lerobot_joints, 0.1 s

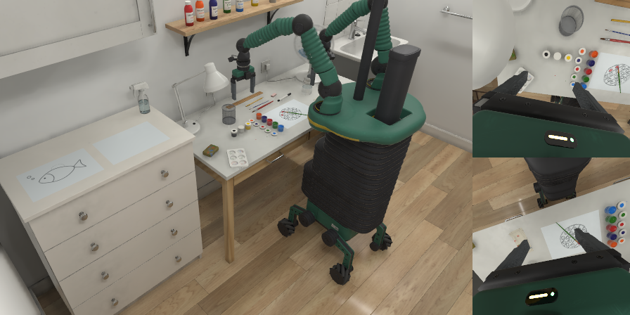R joints -19 10 -1 128 0 42 18, 368 -97 239, 0 0 -100, 0 100 0, 110. L joints 22 25 -6 97 3 58 -28, 462 393 274, 0 0 -100, 0 -100 0, 110. Torso joints 657. Base. Camera -928 1501 1230, 63 -48 -61, -61 -79 -1
{"right_j1.pos": -19.1, "right_j2.pos": 9.9, "right_j3.pos": -1.2, "right_j4.pos": 128.0, "right_j5.pos": 0.3, "right_j6.pos": 42.0, "right_j7.pos": 17.7, "right_grip.pos": 100, "left_j1.pos": 21.5, "left_j2.pos": 25.4, "left_j3.pos": -5.7, "left_j4.pos": 97.1, "left_j5.pos": 2.9, "left_j6.pos": 57.5, "left_j7.pos": -28.2, "left_grip.pos": 100, "t1.pos": 657.5, "forward.pos": 0.0, "left.pos": 0.0, "turn_left.pos": 0.0}

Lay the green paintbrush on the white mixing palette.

{"right_j1.pos": -19.2, "right_j2.pos": 9.9, "right_j3.pos": -1.2, "right_j4.pos": 128.0, "right_j5.pos": 0.3, "right_j6.pos": 42.1, "right_j7.pos": 17.8, "right_grip.pos": 100, "left_j1.pos": 21.6, "left_j2.pos": 25.5, "left_j3.pos": -5.6, "left_j4.pos": 97.0, "left_j5.pos": 3.0, "left_j6.pos": 57.7, "left_j7.pos": -28.3, "left_grip.pos": 97, "t1.pos": 657.5, "forward.pos": 0.0, "left.pos": 0.0, "turn_left.pos": 0.0}
